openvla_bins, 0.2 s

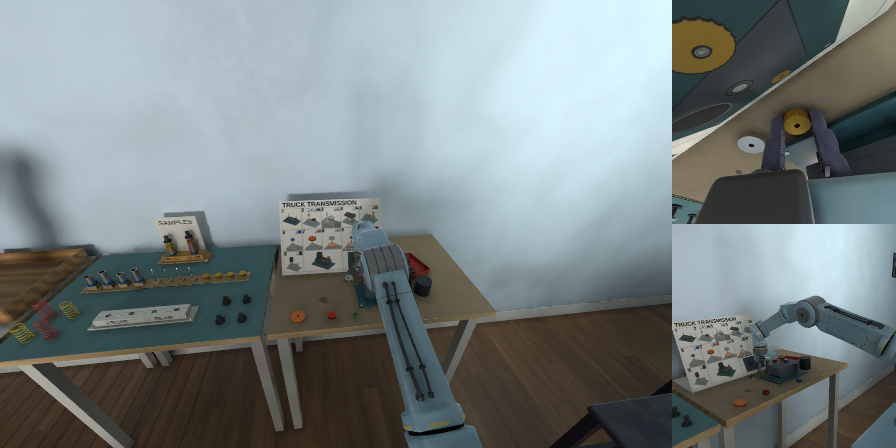R 103 202 979, 0 86 51, 95 16 -27, 26. Camera 1487, 0 -86 -51

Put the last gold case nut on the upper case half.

129 128 128 128 128 128 0
